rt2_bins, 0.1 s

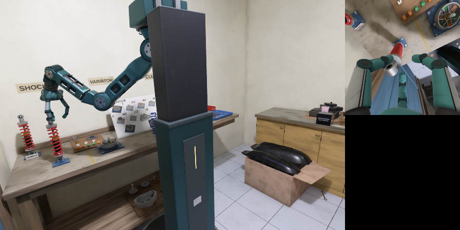R 443 422 1044, 4 2 -100, -88 -47 -5, 49, tips 0 -32 152, 29 17 153, -29 16 152. Base. Camera -648 431 1233, 79 -56 -25, -59 -80 -8

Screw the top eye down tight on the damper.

0 128 136 128 127 131 127 170 128 127 128 128 128 128 128 128 128 128 128 128
